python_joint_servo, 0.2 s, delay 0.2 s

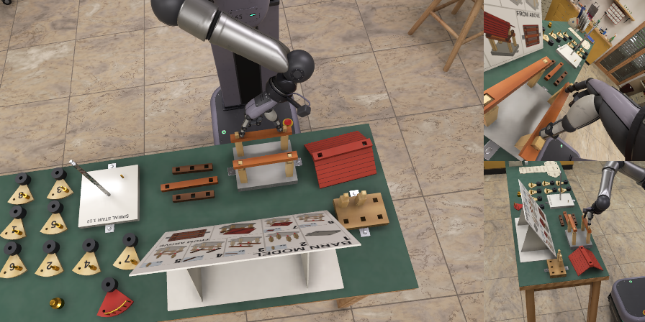R joints 125 3 57 89 107 97 -16, 482 -5 124, 19 1 -98, 0 -100 -1, 58, tips 14 -8 104, 14 87 104, 5 37 62, -8 34 55. Torso joints 679. Base. Camera 966 -34 958, -44 -3 -90, 11 99 -9
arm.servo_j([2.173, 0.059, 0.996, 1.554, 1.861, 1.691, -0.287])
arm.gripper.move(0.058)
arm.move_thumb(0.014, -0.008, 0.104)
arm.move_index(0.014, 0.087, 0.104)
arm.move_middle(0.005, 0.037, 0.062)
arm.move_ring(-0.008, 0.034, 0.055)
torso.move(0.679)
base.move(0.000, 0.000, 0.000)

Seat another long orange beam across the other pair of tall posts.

arm.servo_j([2.176, 0.054, 0.996, 1.547, 1.869, 1.699, -0.296])
arm.gripper.move(0.048)
arm.move_thumb(0.011, -0.001, 0.105)
arm.move_index(0.012, 0.082, 0.105)
arm.move_ring(-0.008, 0.034, 0.056)
torso.move(0.678)
